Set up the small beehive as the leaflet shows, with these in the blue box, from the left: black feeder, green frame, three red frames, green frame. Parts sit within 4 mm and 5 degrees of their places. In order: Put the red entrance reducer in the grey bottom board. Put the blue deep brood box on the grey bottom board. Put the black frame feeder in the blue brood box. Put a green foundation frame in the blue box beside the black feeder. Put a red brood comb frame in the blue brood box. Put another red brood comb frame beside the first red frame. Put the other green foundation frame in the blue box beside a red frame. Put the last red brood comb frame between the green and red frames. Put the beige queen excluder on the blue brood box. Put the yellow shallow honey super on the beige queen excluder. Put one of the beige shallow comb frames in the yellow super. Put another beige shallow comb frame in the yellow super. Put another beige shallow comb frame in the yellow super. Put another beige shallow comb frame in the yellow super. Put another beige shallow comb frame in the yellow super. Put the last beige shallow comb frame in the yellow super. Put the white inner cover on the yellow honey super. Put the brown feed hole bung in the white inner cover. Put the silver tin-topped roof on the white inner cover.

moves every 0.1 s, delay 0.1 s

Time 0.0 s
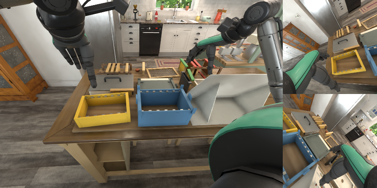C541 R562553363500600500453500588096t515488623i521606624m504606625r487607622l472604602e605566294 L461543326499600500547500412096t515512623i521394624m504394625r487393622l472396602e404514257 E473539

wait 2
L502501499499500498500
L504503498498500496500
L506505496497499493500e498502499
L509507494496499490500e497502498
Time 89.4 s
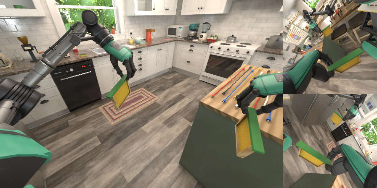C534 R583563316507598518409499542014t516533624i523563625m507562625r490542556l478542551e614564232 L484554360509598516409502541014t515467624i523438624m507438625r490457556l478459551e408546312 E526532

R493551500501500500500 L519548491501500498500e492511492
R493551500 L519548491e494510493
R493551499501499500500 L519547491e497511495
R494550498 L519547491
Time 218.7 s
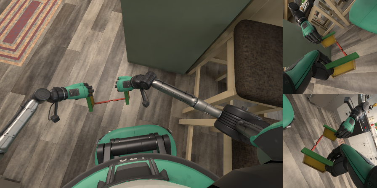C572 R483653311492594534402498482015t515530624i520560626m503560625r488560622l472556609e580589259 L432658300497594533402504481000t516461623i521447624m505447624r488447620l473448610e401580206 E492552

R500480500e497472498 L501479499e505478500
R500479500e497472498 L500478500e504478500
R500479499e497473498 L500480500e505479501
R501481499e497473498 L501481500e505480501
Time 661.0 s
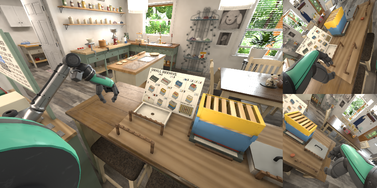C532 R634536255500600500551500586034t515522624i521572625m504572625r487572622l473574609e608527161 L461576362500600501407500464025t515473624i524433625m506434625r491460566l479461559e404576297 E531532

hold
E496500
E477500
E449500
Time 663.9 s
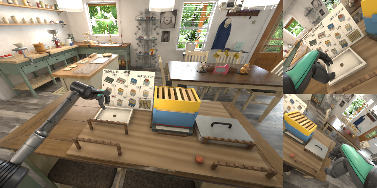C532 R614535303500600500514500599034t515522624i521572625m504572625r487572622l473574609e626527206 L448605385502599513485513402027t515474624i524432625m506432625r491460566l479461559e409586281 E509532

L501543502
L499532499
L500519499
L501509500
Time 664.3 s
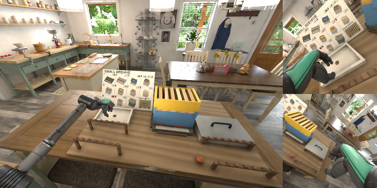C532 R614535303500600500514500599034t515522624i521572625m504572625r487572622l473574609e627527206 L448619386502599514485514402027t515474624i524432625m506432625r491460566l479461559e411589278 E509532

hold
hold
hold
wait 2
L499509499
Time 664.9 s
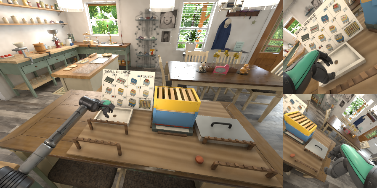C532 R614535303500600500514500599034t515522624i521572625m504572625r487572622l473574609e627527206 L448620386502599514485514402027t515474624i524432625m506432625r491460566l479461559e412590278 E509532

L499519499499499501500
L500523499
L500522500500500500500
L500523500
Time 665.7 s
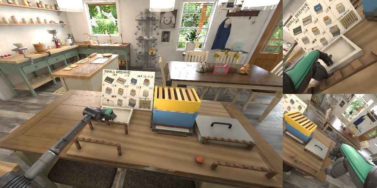C532 R614535303500600500514500599034t515522624i521572625m504572625r487572622l473574609e627527206 L448637386501599514486514402027t515474624i524432625m506432625r491460566l479461559e415593275 E509532

L500502500
L500500500
hold
Lt500498500i500503500m500503500
Lt500496500i500505500m500505500
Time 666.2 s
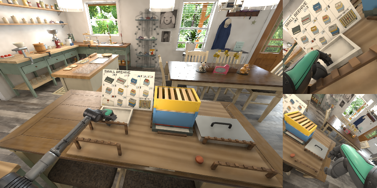C532 R614535303500600500514500599034t515522624i521572625m504572625r487572622l473574609e627527206 L448638385501599514486514402026t515474624i524433625m506432625r491460566l479461559e415593275 E509532

Lt500496500i500505500m500505500
Lt500496500i500505500m500505500
Lt500496500i500505500m500505500
Li500505500m500505500
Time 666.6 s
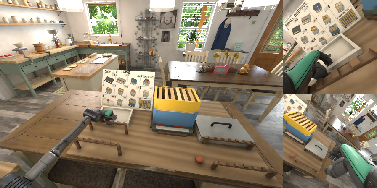C532 R614535303500600500514500599034t515522624i521572625m504572625r487572622l473574609e627527206 L448638385501599514486514402015t515469624i524439626m506439626r491460566l479461559e415593275 E509532

Lt500496500i500503500m500505500
Lt500496500i500500499m500500499
Lt500496500
Lt500497499i499504499m500504498
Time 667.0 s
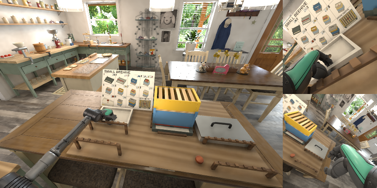C532 R614535303500600500514500599034t515522624i521572625m504572625r487572622l473574609e626527206 L448638385501599514486514402010t515465624i524440625m506440625r491460566l479461559e415593275 E509532

Lt501487495i498510497m500511496r500499498l500500498
Lt502478491i497515495m499515494r500500497
Lt503474489i498515495m499515494l501500497
Lm499513494r500500497
Li498513495r500500497l501499498
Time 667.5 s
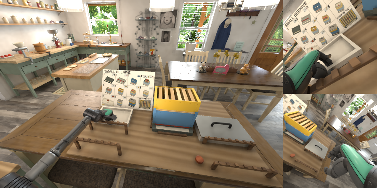C532 R614535303500600500514500599034t515522624i521572625m504572625r487572622l473574609e626527206 L448638385501599514486514402006t515465624i524443625m507443625r491460563l479461557e415593275 E509532

Lt503477490i497512495m498512494l501499498
Lt502480492i497510496m498510495r499500497l500500498
L500498500t501484494i498508497m499508496l500500498
L500490500t502485494i499508497r500500497l500500498
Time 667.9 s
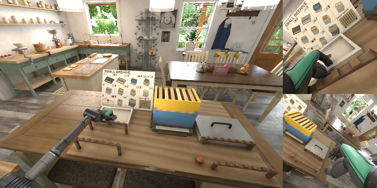C532 R614535303500600500514500599034t515522624i521572625m504572625r487572622l473574609e626527206 L448638385501599514486514402006t515465624i523443625m506443625r490460560l479460555e415593275 E509532

L500481500l500499498
L500474500t502485495i499507497m499507497r500499498l500499498
L500470500t501484494i499508497m499508496
L500469500t502481493i498511496m499511495l500499499
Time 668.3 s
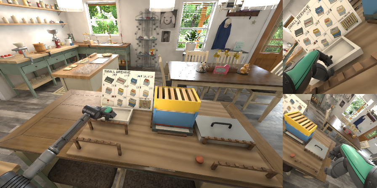C532 R614535303500600500514500599034t515522624i521572625m504572625r487572622l473574609e627527206 L448630385501599513486513402007t515464623i524442626m507442626r490459557l479459552e413591276 E509532

L500469500r500499499l500499499
L501470500i497514495m499514493
L502470500i497513495r500498499
L504470499
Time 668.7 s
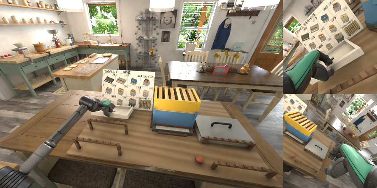C532 R614535303500600500514500599034t515522624i521572625m504572625r487572622l473574609e627527206 L448617385501599513486513402007t515463623i524441626m507441627r490458556l478458551e412589279 E509532

L506471499
L511469499501500500500
L516467498502500500500t502483494m498513493
L524464497503500499500
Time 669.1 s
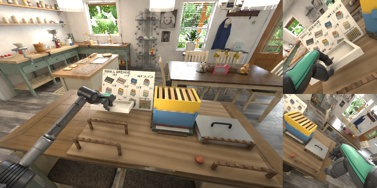C532 R614535303500600500514500599034t515522624i521572625m504572625r487572622l473574609e627527206 L452604385501599514486514402007t515463623i523441626m507441626r490457556l478458551e413586282 E509532

L530461496503500499500
L533459495
L533459496502500500500
L534459496503500500500
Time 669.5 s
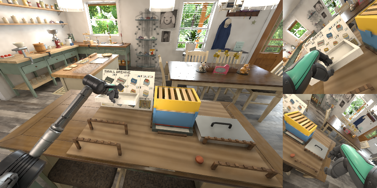C532 R614535303500600500514500599034t515522624i521572625m504572625r487572622l473574609e627527206 L465587384502599517486517402007t515464623i523441626m506442626r490457556l478458551e419583290 E509532

L533460496503500500500
L533460496503501499500
L533459495503501499500
L533459495503500499500
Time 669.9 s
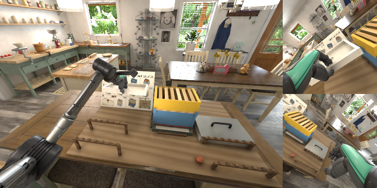C532 R614535303500600500514500599034t515522624i521572625m504572625r487572622l473574609e627527206 L479570382502598521486521403007t515464623i523441626m506442626r490457556l478458551e429577299 E509532

L533460496503500499500
L536464496504500500500
L540470495504500500500
L544485494504500499500e525486508
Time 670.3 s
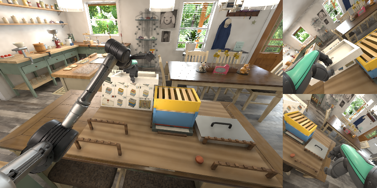C532 R614535303501600500514500599034t515522624i521572625m504572625r487572622l473574609e627527206 L495554381502597525486525404007t515464623i523441626m506442626r490457556l478458551e441569306 E509532

L548501493504500499500e517489505
L549512493505500499500e512491504
L547518494504500499500e513494503
L546521494504500499500e520499500
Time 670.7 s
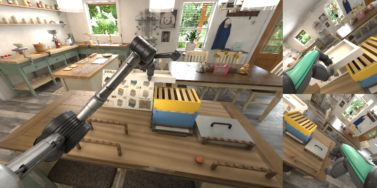C532 R614536303500600500514500599034t515522624i521572625m504572625r487572622l473574609e626527206 L515556379503595531487531406007t515464623i523441626m506442626r490457556l478458551e448565308 E509532

L547521494504500499500e526503497
L547520494504500499500
L546520494504501499500
L541521494504501499500e524501494
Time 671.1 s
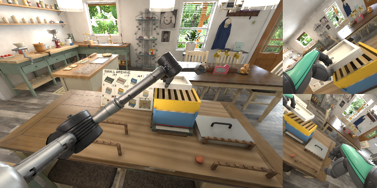C532 R614535303500600500514500599034t515522624i521572625m504572625r487572622l473574609e626527206 L535565377503594535487535407007t515464623i523441626m506442626r490457556l478458551e461566306 E509532

L534521495504500499500e517495498
L519518497e508497499
L505514499e501502499
L499508500
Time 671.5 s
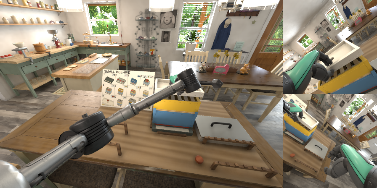C532 R614536303500600500514500599034t515522624i521572625m504572625r487572622l473574609e626527206 L547574375504592538487539409007t515464623i523442626m506442626r490457556l478458551e465565305 E509532

hold
Lt502484495m499513493
hold
hold
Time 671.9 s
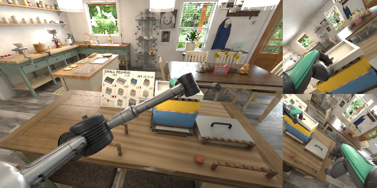C532 R614536303500600500514500599034t515522624i521572625m504572625r487572622l473574609e626527206 L547576376504592538487539409007t515464623i523442626m505442626r490457556l478458551e465566305 E509532

hold
hold
hold
L499498499
hold
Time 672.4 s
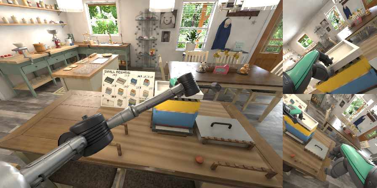C532 R614536303500600500514500599034t515522624i521572625m504572625r487572622l473574609e626527206 L547576376504592538487539409007t515464624i523442626m505442626r490457556l478458551e465566305 E509532

hold
hold
L500502500503501499500
L499506500505502499500
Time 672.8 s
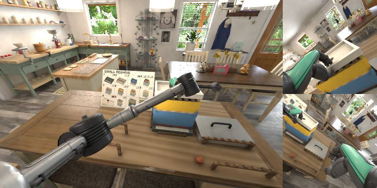C532 R614536303500600500514500599034t515522624i521572625m504572625r487572622l473574609e626527206 L547575375504592539487539409007t515464624i523442626m505442626r490457556l478458551e464566305 E509532

L499508500504502499500
L499507499503501499500
L500504499
hold
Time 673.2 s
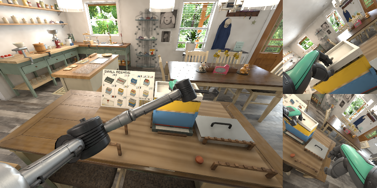C532 R614536303500600500514500599034t515522624i521572625m504572625r487572622l473574609e626527206 L547579376506590543485544411007t515464624i523442626m505442626r490457556l478458551e462569304 E509532

hold
hold
hold
L499500499
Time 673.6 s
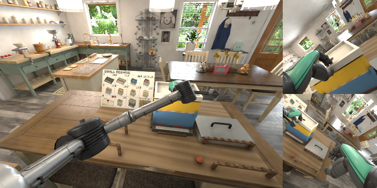C532 R614536303500600500514500599034t515522624i521572625m504572625r487572622l473574609e626527206 L547579376506590543485544411007t515464624i523442626m505442626r490457556l478458551e462569304 E509532

L499502499500500500500
L499503499
L500502499t501485495
hold
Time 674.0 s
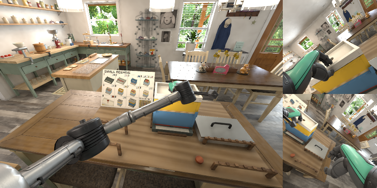C532 R614536303500600500514500599034t515522624i521572625m504572625r487572622l473574609e626527206 L547580375506590543485543411007t515464624i523442626m505442626r490457556l478458551e462569304 E509532

hold
hold
L500500500500501500500t501492498i499507498m501507497
Lt501500500i500500501m500501500
L499499500500500500500t500501500i500499500m500499500
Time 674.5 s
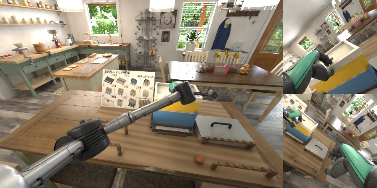C532 R614536303500600500514500599034t515522624i521572625m504572625r487572622l473574609e626527206 L547580376506590542485543411009t515465624i523441626m506442627r490457556l478458551e462569304 E509532

Lt500502500i500499500m499498500
Lt499502500i500498499m499498499
Lt500502499i500497499m499497499
Lt500508500i500492499m500492499r500500503l501502502
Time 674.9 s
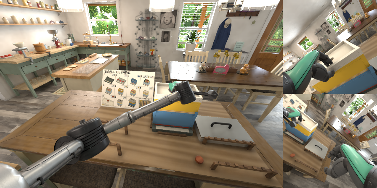C532 R614536303500600500514500599034t515522624i521572625m504572625r487572622l473574609e626527206 L547580376506590542485543411014t515468624i523439626m504439626r490457556l478458551e462569304 E509532

Li500494499m501493499r500501504l500501503
Lt500505501i500496500m502495500r500502507l501502506
Ll500500504
L500500500m501500500r499500503l500501502
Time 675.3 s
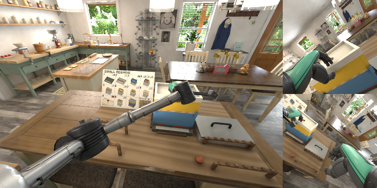C532 R614536303500600500514500599034t515522624i521572625m504572625r487572622l473574609e626527206 L547580376506590542485543411027t515474624i523433625m506432626r490459562l479460556e462569304 E509532

Lr500500502l500500502
Lr500500502
hold
L500499500r500500502l500500501
Lr500501501l500500501
L500495500r500501501
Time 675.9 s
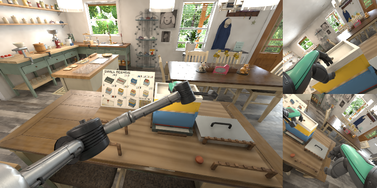C532 R614536303500600500514500599034t515522624i521572625m504572625r487572622l473574609e626527206 L547580376506590542485543411026t515474624i523433626m506432625r490459566l478460559e462569304 E509532

L500489500
L500483499l501501501
L500479499
L500480500
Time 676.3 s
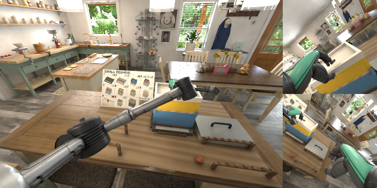C532 R614536303500600500514500599034t515522624i521572625m504572625r487572622l473574609e626527206 L547574375506590542485543411026t515474624i523433626m506432625r490460566l479461560e463567305 E509532

L500486500
L499492500
hold
hold
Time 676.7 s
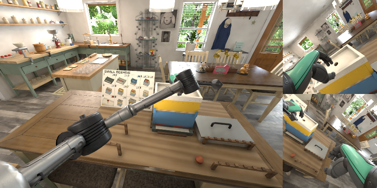C532 R614536303500600500514500599034t515522624i521572625m504572625r487572622l473574609e626527206 L547570375506590542485543411026t515474624i523433626m506432625r490460566l479461560e463565306 E509532

L500500500
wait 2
Rt500499500i500501500
Rt500492501i501510502m500505501r500495497l500499500
Rt500480502i501519502m500517502r501478485l503485496
Rt500471500i502528500m501528501r502468464l506468480
Rt500473497i502525497m502529499r503474455l506467461
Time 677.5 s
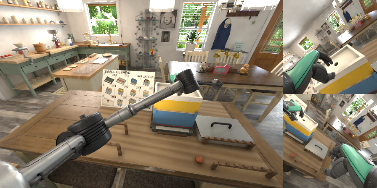C532 R614536303500600500514500599059t515510626i522586628m504582627r488558613l474565607e626527206 L547570375506590542485543411026t515474624i523433626m506432625r490460566l479461560e464565306 E509532

Rr502489463l503480459
Rl500496472
Rr500500494l500501487
Rt500499500r500501495l500501495
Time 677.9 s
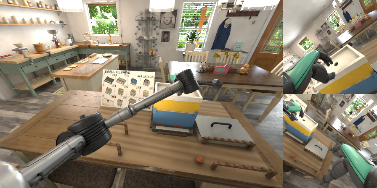C532 R614536303500600500514500599096t515488623i523606624m506606626r490539570l478539563e626527206 L547570375506590542485543411026t515474624i523433626m506432625r490460566l479461560e464565306 E509532

R497505501t500510502i500494501m500495500 L494498498
R493515503t500516502i500489501m500489500r500501497 L484496495499500500500
R487526506t500515501i500488501m500489500 L472493492497500501500e476502504
R482535509t500510500i500488500m500489500 L460489489496500501500
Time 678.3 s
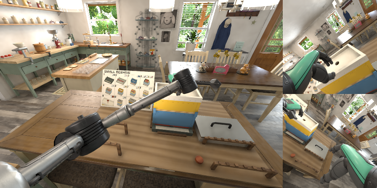C532 R612540304500600500514500599084t515499625i523597626m506599626r490540566l478539560e626526204 L542569374506591541485542410026t515474624i523433626m506432625r490460566l479461560e457566306 E509532

R479542510t500509500i500488500m500488500 L454487488495500501500
R479544510t500506500i500489500m500488500 L452488487495500501500
R479544511t500506500i500495500m500489500 L453488486495500501500
R479545511i500495500m500495500 L453488486495499501500
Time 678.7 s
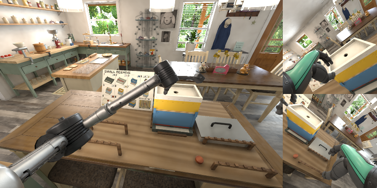C532 R604558309501600500515500599059t515510625i523583626m506585626r490540566l478539560e626526206 L523564368506593536484536408026t515474624i523433626m506432625r490460566l479461560e443569306 E509532

R480545510t500503500m500496500 L453487487495499502500e466498497
R480544510t500503500 L453487487494500502500e466496496
R478544511m500497500l500500499 L452487486494500501500e467497494
R478544511t501511499i500494500m500494499r500500498l500500498 L452487486495500501500
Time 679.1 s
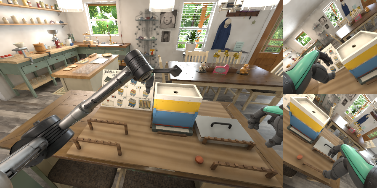C532 R595578314501600500515500599052t515513625i523580626m506580626r490540566l478539560e628532213 L503559361504596529484529406026t515474624i523433626m506432625r490460566l479461560e428568304 E509532

R479545510t500501500i500499500m500499500r499500500l501500500 L452487486495500501500
R479545510501499500500m500502500r500500501 L452487486495500502500
R479544510r500500501l500500501 L453487486494500502500
R480544510m500502500 L453488487494500501500e465488486
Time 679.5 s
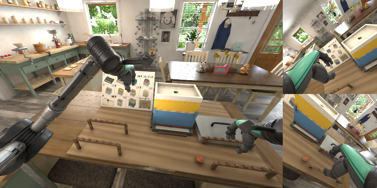C532 R586598319500600500514500599047t515516625i523578626m506578625r490540566l479539560e629543223 L483553355503597523484523404026t515474624i523433626m506432625r490460566l479461560e414567299 E509532

R480545511 L453487487495500501500e454476481
R479545510 L452487486495500501500e454474476
R480542509 L452487486495500501500e461479474
R482537508 L453487486495500501500e463477470
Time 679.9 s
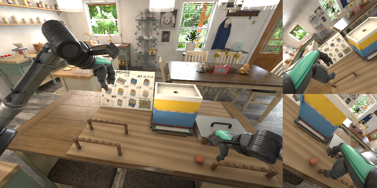C532 R577617323500600500515500599049t515515625i523579626m506580625r490540566l478539560e626557233 L462548348502599515484515403026t515474624i523433626m506432625r490460566l479461560e396558288 E509532

R486531507 L453487486495500501500e466477467
R490521506 L453486486495500501500e471480466
R494513503 L453488486495500501500
R498505501 L452488487495500501500
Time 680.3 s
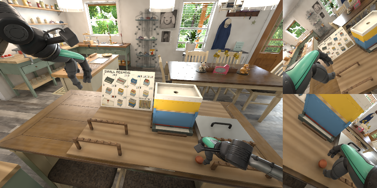C532 R571629326500600501515499599049t515515625i523579626m506580625r490540566l478539560e622565237 L442543342501600508484508402026t515474624i523433626m506432625r490460566l479461560e382549273 E509532

L456488487495500501500
L462489488496500501500
L469492491497499501500
L477494494497499501500
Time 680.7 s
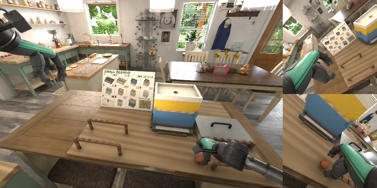C532 R571630327500600501515499599049t515515625i523579626m506580625r490540566l478539560e622565237 L424538337500600503484502401026t515474624i523433626m506432625r490460566l479461560e378548264 E509532

L485496497
hold
L498500499
hold
